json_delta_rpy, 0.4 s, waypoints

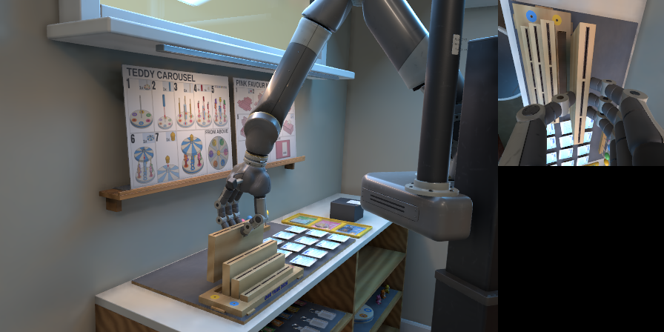R 369 389 159, 18 15 -97, 75 62 24, 17, tips 0 -21 174, 30 20 177, 0 20 177, -30 19 177. Base. Camera -671 697 478, 94 -30 -14, -30 -95 3

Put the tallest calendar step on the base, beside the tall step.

{"arm": {"position": {"x": -27.2, "y": -7.0, "z": -7.5}, "rotation": {"roll": -0.9, "pitch": 1.3, "yaw": 0.5}, "grip": 0.01, "thumb": {"thumb_x": 0.0, "thumb_y": 20.5, "thumb_z": -9.0}, "index": {"index_x": 0.0, "index_y": -10.1, "index_z": -3.8}, "middle": {"middle_x": 0.0, "middle_y": -9.5, "middle_z": -3.3}, "ring": {"ring_x": 0.0, "ring_y": -10.5, "ring_z": -3.7}}, "base": {"forward": -0.1, "left": 0.0, "turn_left": 0.0}}
